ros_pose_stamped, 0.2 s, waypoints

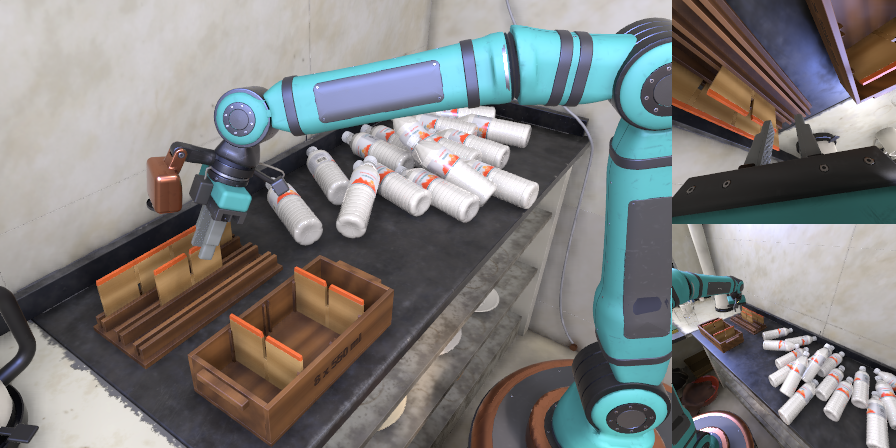R 750 269 150, 26 34 -91, -79 62 0, 30. Camera 265 849 676, 33 -76 -55, -91 -41 1
pose: {position: {x: 0.7502, y: 0.2692, z: 0.1504}, orientation: {x: -0.426, y: 0.878, z: 0.097, w: 0.195}}
gripper: {position: 0.0297}

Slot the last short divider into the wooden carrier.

pose: {position: {x: 0.7937, y: 0.2411, z: 0.1507}, orientation: {x: -0.572, y: 0.790, z: 0.129, w: 0.179}}
